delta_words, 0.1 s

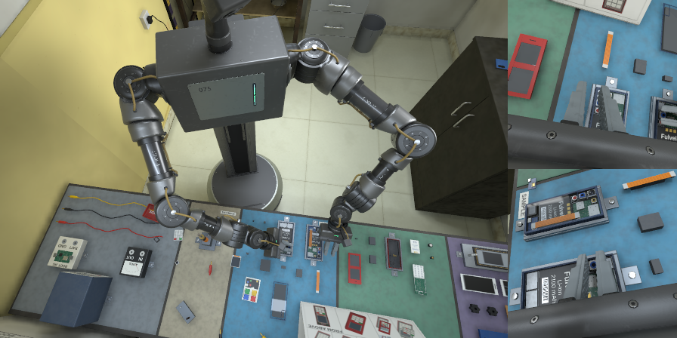R 117 1083 122, 71 69 -10, -14 0 -99, 11. L 265 1028 98, -9 79 -61, -99 0 14, 17. Base. Camera 1113, -2 91 40, 100 3 0

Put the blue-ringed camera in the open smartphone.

R down 1 open 5 L right 0 tipaway 0 B500500500
